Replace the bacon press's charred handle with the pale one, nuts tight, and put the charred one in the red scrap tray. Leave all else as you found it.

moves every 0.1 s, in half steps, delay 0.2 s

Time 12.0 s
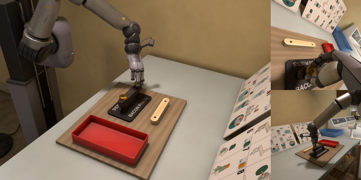C534 R508618442501600500525500403022t514521605i520555605m505555605r491534549e436535461

R498500506501350498500e422550331
R496500505498356499500
R498500506500362497500r500501499e446630305
R497500503500366497500
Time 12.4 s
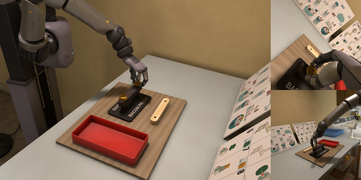C534 R507618443499600500588501453022t513522604i520556605m505556605r491535548e423535442

R497500500501368498500
R497500497500366500500
R497500497502362501500
R497500497502354501500
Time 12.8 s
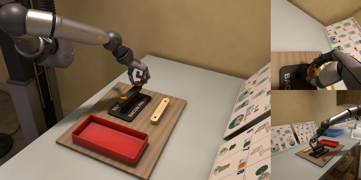C534 R507618443500600499597500523021t511522604i520554605m505557605r491536547e417554415

R498500499503348500500
R498500499503344500500
R500500500504342501500e616536542
R499500502504342501500
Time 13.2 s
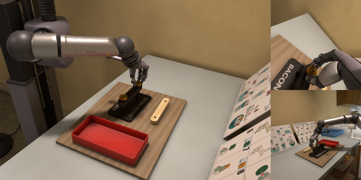C534 R507618443499600498557502582022t513522604i520555605m505557605r491536547e424569409

R499500502504352501500
R499498504503394503500
R499498504502438501500
hold
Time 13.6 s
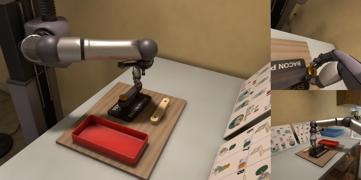C534 R507618442501600499479501598022t513522604i520555605m505557605r491536547e441573416

hold
Rt501513497i499493498m500492497
Rt501510497i499495498m500494497
Rt500508498i499496499m500495498
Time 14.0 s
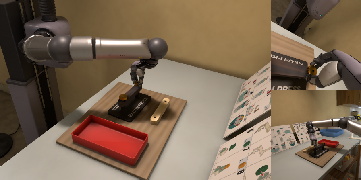C534 R507618442501600500454500589022t513522604i520555605m505556605r491536547e447574420

R499500502499504502500t500503500i500499500m500499500
R499498502499516502500t499500500i500501500m500501500
R500500500500554500500t500499500i500503500m500503500
R500500500500594500500t500498500i500504500m500504500
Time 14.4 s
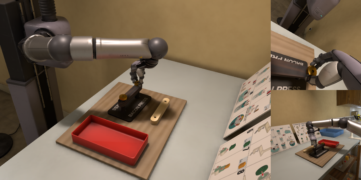C534 R507618443500600500454500589023t513520604i520555605m505556605r491536547e447574420

R498500499500624500500t500496500i500505500m500505500e402490440
R497496503500638500500t500497500i500505500m500504500r500499504
R496496505501644498500r500499505
R499496507501646498500r500500506
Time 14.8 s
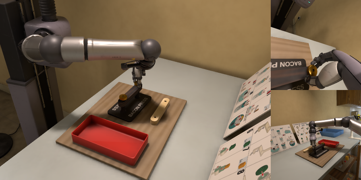C534 R507618442500600499490501599030t513518605i521559605m505561605r491536547e439572415

R499496507503648497500r500499505e403464482
R501496508503646497500
R501496508504642495500r500499502
R502496510504638495500e470372577
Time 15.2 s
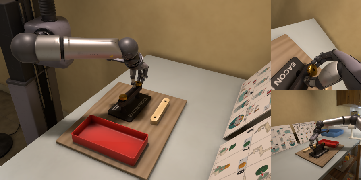C534 R507618442499600498562502579034t513516605i520563605m505563605r491535553e423568409

R502496507504634495500r500500501
R500496503503634497500
R498496499501638498500e540364687
R500496497500642497500
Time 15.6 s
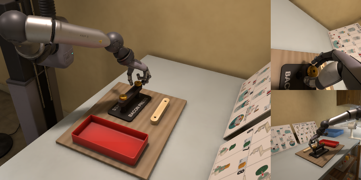C534 R507618443499600499598501517034t513516605i520563605m505563605r491534555e417552417

R503496497500646497500e566436677
R504496498498648496500
R504498501498648496500e581498624
R503498503497648497500
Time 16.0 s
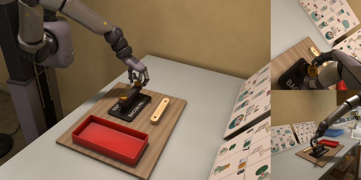C534 R507618443499600500585501448034t513516605i520563605m505563605r491534556e424534445

R502500504498646499500
R501500506500646500500e591546560
R501500506500646500500
R499500504500646500500
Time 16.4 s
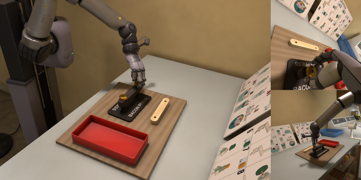C534 R508618442500600500523500403034t513516605i520563605m505563605r491534556e437535463

R499500502500644500500e583572504
R496500502500644500500
R496498502499614502500
R497498500500572503500
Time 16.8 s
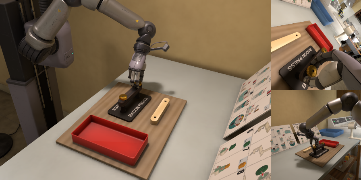C534 R508618442501600500448501414034t513516605i520563605m505563605r491534556e450544468

hold
hold
hold
hold
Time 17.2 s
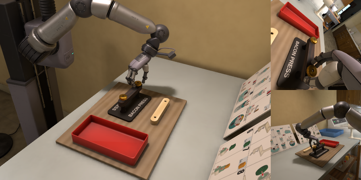C534 R508618442500600500414500449034t513516605i520563605m505563605r491534556e457551466

R499498502498498499500t500502500i499498500m500498500
R499498502498496499500t500505500i499495500m500495500
R497498503498494499500i500495500
R497498503500492500500t499505500i500495500m500495500
R499498502500484500500t499504500i500496500m500495500
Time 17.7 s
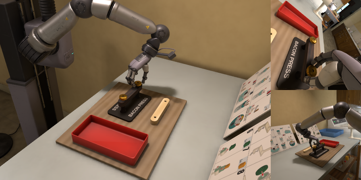C534 R508618442500600500414500450031t513518605i520561605m505561605r491534556e457551466

R499498502500468500500t500502500i500499500m500499500
R499498502500432500500t500507498i500497499m500498499r500500499
R500498503500396500500t501512497i499495499m500496498r500500497
R500498503500366500500t500512496i499494498m500495497
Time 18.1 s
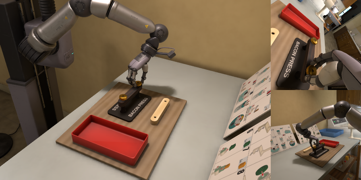C534 R507618442500600500417500444024t513520605i520557606m505557606r491534556e456550467

R500498503500352500500t500513497i499493499m500493498e415428499
R497498503500346500500i499493498r500500498
R499496504500344500500r500500498e404438456
R499498504500342500500i499495498r500500498
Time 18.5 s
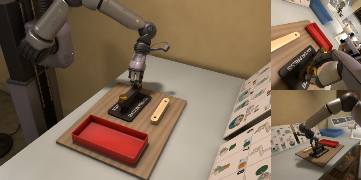C534 R508618442500600500464500407022t514522604i520556605m505557605r491534553e447541469

R498498506500342500500e407466412
R498498506500342500500i500495499m500495498r500500498
R496498505500344500500e414510350
R496498505500350497500
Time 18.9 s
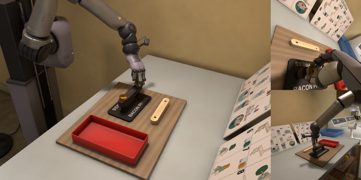C534 R508618442500600500544500410022t514521605i519555605m505556605r491534551e433533462

R496498505500356497500r500501498
R499500504500360497500e445628294
R499498504498362499500e462664308
R499498502498364499500
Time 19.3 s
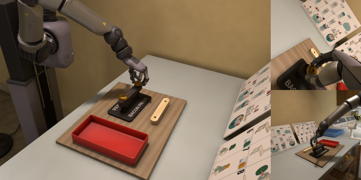C534 R507618443499600501595501469022t514522605i520556605m505558605r491534549e421536438

R498498499501362498500m500492498r500501499
R498498496501358498500
R498498496503352500500
R498498499503346500500
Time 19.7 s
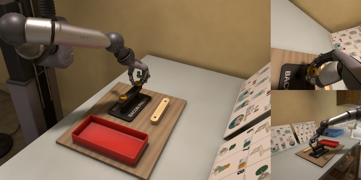C534 R507618443499600499592501539022t513522605i520555605m505557605r491535547e417559412

R500498500503344500500
R499498502504342501500
R500498503504342501500
R499498504503354503500t497511497m500492497
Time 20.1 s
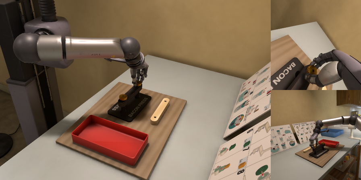C534 R507618442500600498538502593022t515523605i521556605m505557606r491536547e428570410

R501498506503396503500
hold
R499498504500474503500
hold
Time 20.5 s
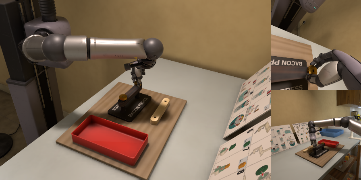C534 R507618442501600500464501593022t514523605i521556605m505558606r491536547e445573419

hold
hold
R499498504500504500500t499508498i499497499m500495498
R499498504500514500500t500502500i500499500m500499500e489506488
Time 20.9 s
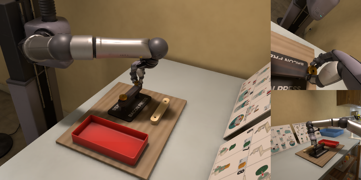C534 R507618442500600500454500589022t514522605i521555605m505557606r491536547e447573421

R500498503500550500500t500499500i500501500m500501500
R500498503498590499500t500498500i500503500m500503500
R499498502498622499500t500497500i500504500m500504500
R497498503500638500500t500495500i500506500m500505500r500500501
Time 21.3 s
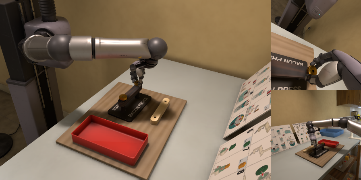C534 R507618442500600500460500592024t514520605i521556605m505558606r491536547e446574419

R497498503501644498500t499496500m500503500r500499504
R498498506503646500500i499503500r500498506e390478463
R499496507503646497500t499500500r500498506
R499496507503646497500r500499505
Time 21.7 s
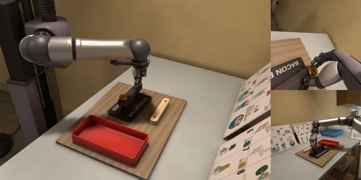C534 R507618442500600498525502597034t513516605i521562605m505563606r491535548e431571411

R501496508504642495500
R502496510504638495500
R501496508504634495500
R500496503503634497500
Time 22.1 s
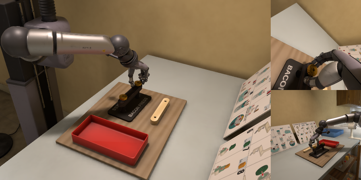C534 R507618442499600498585502552034t513516605i520563605m505563606r492533555e418563410

R500496500500638497500
R500496497500642497500
R503496497500646497500
R504496498498648496500e573470662
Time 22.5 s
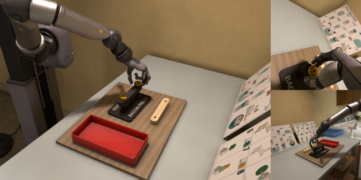C534 R507618444498600500599501485034t513516605i520563605m505563606r492534555e419540430

R504496501498648496500
R503498503497648497500
R502500504498646499500e589534581
R501500506498646499500
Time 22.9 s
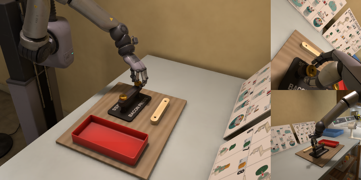C534 R507617443499600500560501420034t513516605i520563605m505563606r492534555e430532457

R501500506500646500500e590558536
R500500503500646500500
R499500502500644500500
R497500500500644500500e577574486
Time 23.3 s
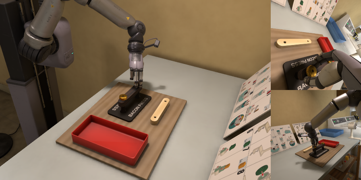C534 R508617442500600500486500401034t513516605i520563605m505563606r492534555e443538469

R496498502499618502500
R496498502499576502500
hold
hold
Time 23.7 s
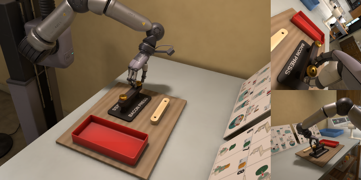C534 R508618443501600500422501437034t513516605i520563605m505563606r492534555e455549468

R499498502500504500500
R499498502
Rt500502500i500499500m500498500
R499498502500498500500t500506500i500495500m500494500
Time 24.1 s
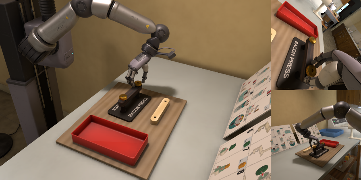C534 R507618443500600500413500450034t513516605i520563605m505563606r492534555e457551467

R499498502500496500500t500506500
R499498502500494500500t500506500i500494500m500494500
R499498502500494500500t500502499i500499499m500499499
R497498500500488500500t500507498i500498499m500497498r500500499
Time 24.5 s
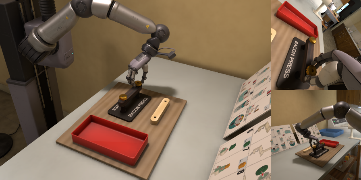C534 R507618442500600500413500450026t513520605i520559606m505559606r492534555e457551467

R499498502500478500500t501512497i500496499m500495498r500500498
R499498502500448500500t501513496i499495499m500494498r500500497
R499498502500410500500t501513496i499495499m500494498e454450514
R499498502500376500500r500500498
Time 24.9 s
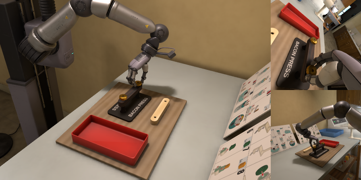C534 R508618442500600500416500445023t513521604i520557605m505557605r491534554e457550467

R499496502500356500500t500512497i500495499r500500498e418426499
R499496502500346500500m500494498r500500498
R500496503500344500500e402436465
R499498504500342500500r500501498
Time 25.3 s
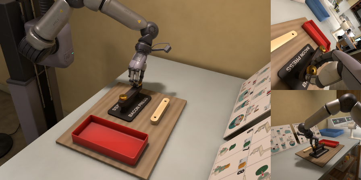C534 R508618442500600500456500410022t513522604i520557605m505557605r492534551e449542469

R499498504500342500500e405460421
R499498504500342500500
R499498504500344500500t500514496r500501498e412500362
R498498506501348498500
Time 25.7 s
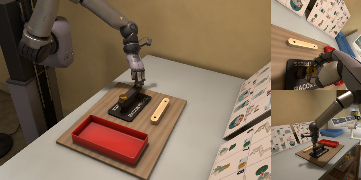C534 R507618443500600500536500407022t513521604i520556605m505556605r491534549e434533463

R498498506501354498500
R498498506501358498500
R499498504500362497500e456650300
R499498502500362497500
